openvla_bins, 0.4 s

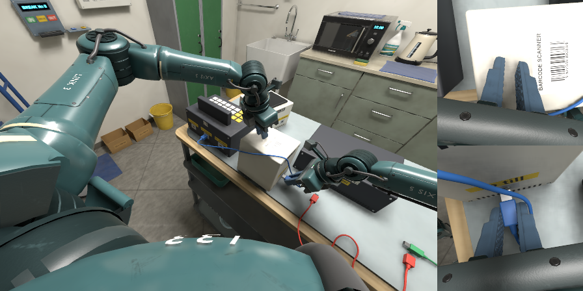R 246 117 566, -35 35 87, 71 -51 49, 17. L 143 -41 547, 31 54 78, 47 62 -63, 14. Base. Head 30 45. Camera 540, 0 -71 -71

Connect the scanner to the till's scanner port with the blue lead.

125 126 131 128 127 128 17 128 128 128 128 128 128 33 128 128 128 128 128
